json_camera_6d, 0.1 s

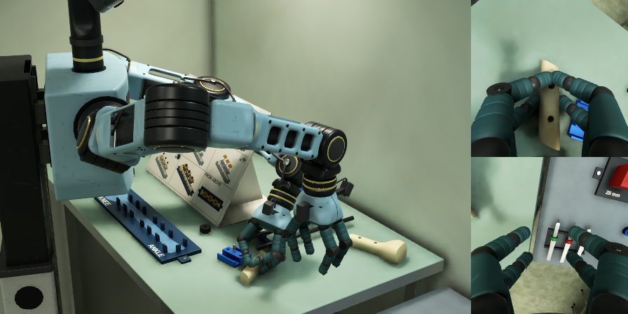R 148 182 1297, 1 93 37, 70 26 -66, 44, tips 19 -30 131, 19 30 131, -19 30 131, -19 -30 131. L 38 225 1498, -41 90 -16, -88 -34 32, 0, tips 19 8 127, 19 -3 125, -19 -18 130, -19 18 130. Base. Camera 795, 0 -93 -37
{"right": {"position": [0.148, 0.182, 1.297], "rotation": [0.711, -0.267, 0.650, 0.703, 0.260, -0.662], "gripper": 0.044, "thumb": [0.019, -0.030, 0.131], "index": [0.019, 0.030, 0.131], "middle": [-0.019, 0.030, 0.131], "ring": [-0.019, -0.030, 0.131]}, "left": {"position": [0.038, 0.225, 1.498], "rotation": [-0.236, -0.274, -0.932, -0.881, -0.345, 0.324], "gripper": 0.000, "thumb": [0.019, 0.008, 0.127], "index": [0.019, -0.003, 0.125], "middle": [-0.019, -0.018, 0.130], "ring": [-0.019, 0.018, 0.130]}, "base": [0.000, 0.000, 0.000]}

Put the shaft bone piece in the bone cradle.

{"right": {"position": [0.148, 0.182, 1.297], "rotation": [0.711, -0.267, 0.650, 0.703, 0.258, -0.662], "gripper": 0.044, "thumb": [0.019, -0.030, 0.130], "index": [0.019, 0.030, 0.131], "middle": [-0.019, 0.030, 0.131], "ring": [-0.019, -0.030, 0.131]}, "left": {"position": [0.038, 0.219, 1.496], "rotation": [-0.235, -0.274, -0.932, -0.881, -0.346, 0.324], "gripper": 0.019, "thumb": [0.019, 0.017, 0.131], "index": [0.019, -0.017, 0.131], "middle": [-0.019, -0.017, 0.131], "ring": [-0.019, 0.017, 0.131]}, "base": [0.000, 0.000, 0.000]}
